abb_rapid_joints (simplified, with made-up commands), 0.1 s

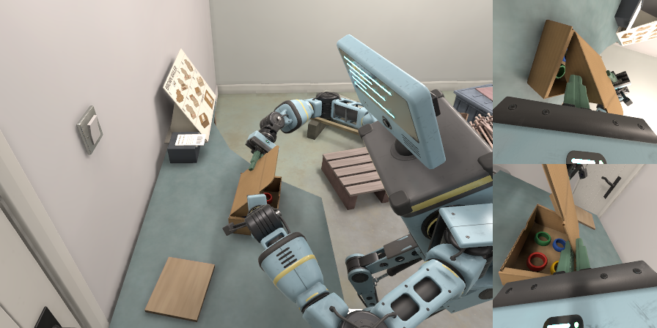R joints 96 64 -61 111 -53 34 -93, 548 -159 128, 33 90 -27, 75 -8 66, 6. L joints 117 39 -76 101 -72 52 -116, 550 24 120, 10 -79 -61, 10 -60 79, 0. Torso joints 305. Base. Camera 553 731 864, 2 -78 -63, -100 0 -2
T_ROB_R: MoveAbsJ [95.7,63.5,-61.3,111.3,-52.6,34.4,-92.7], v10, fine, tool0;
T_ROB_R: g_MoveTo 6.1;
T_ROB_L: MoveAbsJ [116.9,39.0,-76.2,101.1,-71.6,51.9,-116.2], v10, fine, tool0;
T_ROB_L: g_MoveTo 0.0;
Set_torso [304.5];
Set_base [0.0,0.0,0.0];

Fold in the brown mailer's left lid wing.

T_ROB_R: MoveAbsJ [92.5,64.6,-60.6,114.0,-53.8,30.6,-100.1], v150, fine, tool0;
T_ROB_R: g_MoveTo 4.2;
T_ROB_L: MoveAbsJ [117.9,40.2,-77.1,103.3,-74.1,50.7,-111.8], v100, fine, tool0;
T_ROB_L: g_MoveTo 0.1;
Set_base [0.0,-0.1,0.0];
